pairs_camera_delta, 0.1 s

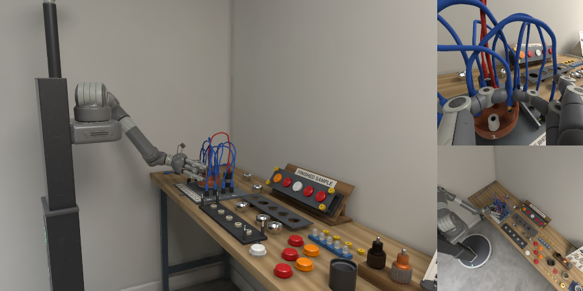R -67 116 1741, 98 22 0, -4 20 -98, 7, tips 0 -17 156, 30 95 176, 0 14 158, -30 100 174. Base. Camera 558, 1 -98 -18

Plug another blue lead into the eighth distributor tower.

position x=+0 y=+0 z=+0 rotation rx=-0.1 ry=+0.1 rz=+0.0 grip=-7 thumb thumb_x=+0 thumb_y=+17 thumb_z=-10 index index_x=+0 index_y=+0 index_z=+0 middle middle_x=+0 middle_y=-29 middle_z=-20 ring ring_x=+0 ring_y=+0 ring_z=+0 | base forward=+0 left=+0 turn_left=+0.0
